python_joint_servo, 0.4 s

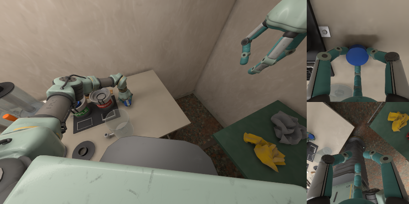R joints 126 49 -87 109 -112 142 -25, 384 -252 1352, 0 0 -100, -82 -58 0, 32, tips 0 -24 147, 20 12 146, -21 12 146. L joints 72 31 -105 63 -113 72 -15, 570 268 841, 0 0 -100, 87 -49 0, 51, tips 0 32 147, 30 -17 146, -29 -17 146. Torso joints 500. Base. Camera 100 7 1526, 58 6 -81, 10 -100 0
right.servo_j([2.201, 0.864, -1.516, 1.895, -1.957, 2.478, -0.437])
right.gripper.move(0.032)
right.move_thumb(0.000, -0.024, 0.147)
right.move_index(0.020, 0.012, 0.146)
right.move_middle(-0.021, 0.012, 0.146)
left.servo_j([1.253, 0.546, -1.831, 1.093, -1.977, 1.258, -0.267])
left.gripper.move(0.051)
left.move_thumb(0.000, 0.032, 0.147)
left.move_index(0.030, -0.017, 0.146)
left.move_middle(-0.029, -0.017, 0.146)
torso.move(0.500)
base.move(0.000, 0.000, 0.000)

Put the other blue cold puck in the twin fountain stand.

right.servo_j([2.201, 0.864, -1.515, 1.896, -1.957, 2.478, -0.436])
right.move_index(0.021, 0.012, 0.147)
right.move_middle(-0.020, 0.013, 0.146)
left.servo_j([1.296, 0.573, -1.838, 1.157, -1.985, 1.292, -0.248])
left.gripper.move(0.036)
left.move_thumb(0.000, 0.018, 0.142)
left.move_index(0.014, -0.008, 0.141)
left.move_middle(-0.011, -0.006, 0.140)
